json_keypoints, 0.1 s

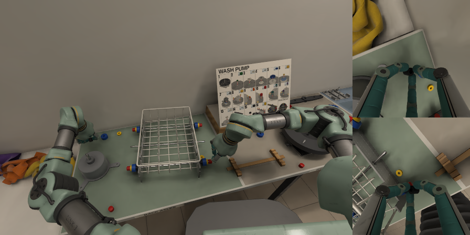R 443 -10 950, 20 14 -97, -88 -42 -24, 12, tips 0 -11 145, 14 6 146, -15 6 146. L 607 595 923, 34 16 -93, 88 28 37, 13, tips 0 12 144, 15 -6 146, -15 -6 146. Base. Camera 42 176 1571, 72 -3 -69, -6 -100 -2
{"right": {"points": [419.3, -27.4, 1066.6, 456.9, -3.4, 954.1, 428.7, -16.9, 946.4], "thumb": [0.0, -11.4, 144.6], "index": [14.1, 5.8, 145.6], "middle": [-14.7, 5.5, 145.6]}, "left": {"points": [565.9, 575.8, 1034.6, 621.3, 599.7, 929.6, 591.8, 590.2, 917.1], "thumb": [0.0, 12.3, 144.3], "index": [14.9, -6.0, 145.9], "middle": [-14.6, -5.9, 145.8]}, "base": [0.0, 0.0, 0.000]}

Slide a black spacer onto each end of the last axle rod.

{"right": {"points": [468.7, -14.0, 1069.5, 480.2, -17.6, 949.7, 460.2, -15.9, 949.4], "thumb": [0.0, -11.3, 144.6], "index": [7.3, 4.4, 143.1], "middle": [-7.5, 4.4, 142.9]}, "left": {"points": [579.5, 525.2, 1047.5, 599.4, 549.7, 931.3, 584.2, 537.1, 927.8], "thumb": [0.0, 12.2, 144.3], "index": [8.9, -5.0, 143.8], "middle": [-8.8, -4.8, 143.7]}}
